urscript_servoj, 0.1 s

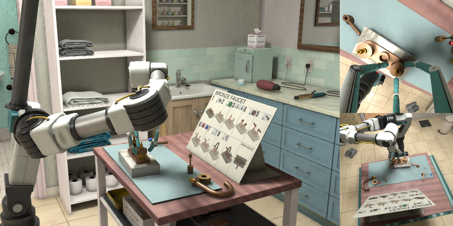R joints 126 47 -94 112 -69 97 -22, 440 -128 99, 0 0 -100, -3 -100 0, 49, tips 0 -31 199, 27 15 199, -27 15 200. Torso joints 190. Base. Camera -34 -1403 581, 41 88 -25, 91 -42 -1
servoj([2.2041, 0.8150, -1.6366, 1.9611, -1.2052, 1.6925, -0.3815])
rq_move(183)
set_thumb([0.000, -0.031, 0.199])
set_index([0.027, 0.015, 0.199])
set_middle([-0.027, 0.015, 0.200])
set_torso([0.190])
set_base([0.000, 0.000, 0.0000])

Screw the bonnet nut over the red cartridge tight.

servoj([2.1544, 0.8159, -1.5690, 1.9657, -1.2259, 1.7282, -0.9469])
set_thumb([0.000, -0.030, 0.199])
set_middle([-0.026, 0.016, 0.200])
set_torso([0.189])
